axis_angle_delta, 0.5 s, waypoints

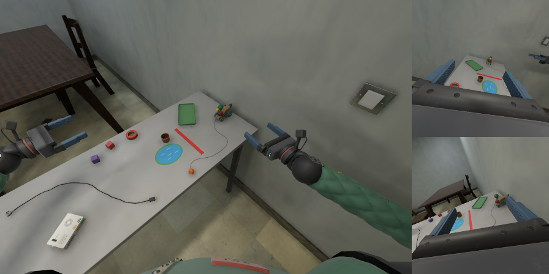R 577 -230 1056, 87 48 -7, 47 -88 -11, 110. L 593 437 1096, 70 -71 -7, -71 -70 1, 110. Camera 133 -3 1551, 65 -3 -76, -5 -100 0

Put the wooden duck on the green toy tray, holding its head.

right position: 0.0 0.0 0.0
left position: 1.6 -2.7 -0.5; rotation: 0.80 0.59 -0.04 2.2; gripper: 10.5
